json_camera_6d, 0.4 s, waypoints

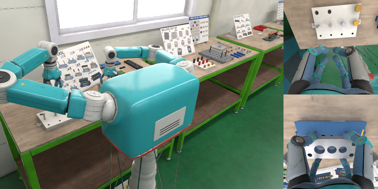R -206 -65 1404, -7 85 52, -99 -10 2, 75, tips 0 -46 123, 46 0 123, 0 43 123, -43 0 123. L -439 -23 1090, -8 84 53, 15 -52 84, 19, tips 0 16 123, 16 0 123, 0 -16 123, -16 0 123. Base. Camera 801, 7 -85 -53
{"right": {"position": [-0.206, -0.065, 1.404], "rotation": [-0.071, 0.519, -0.852, -0.995, -0.101, 0.022], "gripper": 0.075, "thumb": [0.000, -0.046, 0.123], "index": [0.046, 0.000, 0.123], "middle": [0.000, 0.043, 0.123], "ring": [-0.043, 0.000, 0.123]}, "left": {"position": [-0.439, -0.023, 1.090], "rotation": [-0.986, -0.146, 0.086, 0.150, -0.516, 0.843], "gripper": 0.019, "thumb": [0.000, 0.016, 0.123], "index": [0.016, 0.000, 0.123], "middle": [0.000, -0.016, 0.123], "ring": [-0.016, 0.000, 0.123]}, "base": [0.000, 0.000, 0.000]}

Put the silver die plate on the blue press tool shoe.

{"right": {"position": [-0.206, -0.061, 1.406], "rotation": [-0.071, 0.519, -0.852, -0.995, -0.101, 0.021], "gripper": 0.060, "thumb": [0.000, -0.016, 0.114], "index": [0.001, -0.001, 0.106], "middle": [0.002, 0.001, 0.106], "ring": [0.000, -0.001, 0.106]}, "left": {"position": [-0.439, -0.022, 1.090], "rotation": [-0.986, -0.146, 0.085, 0.149, -0.516, 0.843], "gripper": 0.019, "thumb": [0.000, 0.015, 0.123], "index": [0.017, 0.000, 0.123], "middle": [0.000, -0.017, 0.123], "ring": [-0.016, 0.000, 0.123]}, "base": [0.000, 0.000, 0.000]}
